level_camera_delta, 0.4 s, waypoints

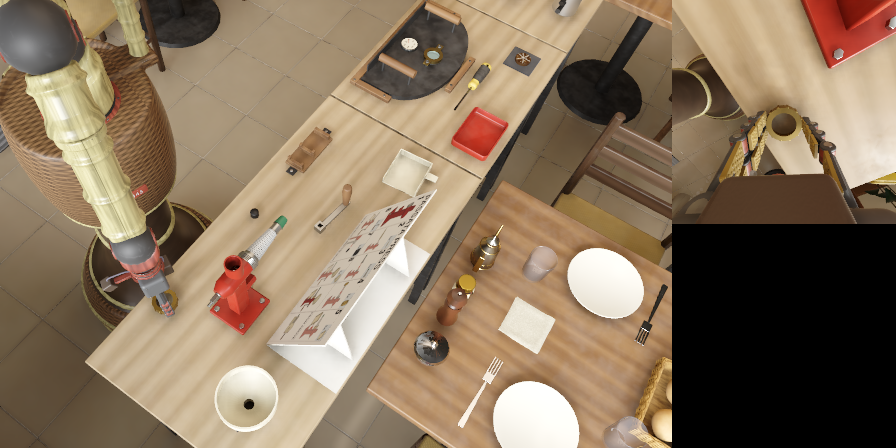R -329 1301 523, 1 100 0, 49 0 -87, 55. Base. Camera 1328, 5 87 49, 100 -5 0

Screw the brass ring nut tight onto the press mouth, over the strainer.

R500498500500500500489 B500500500
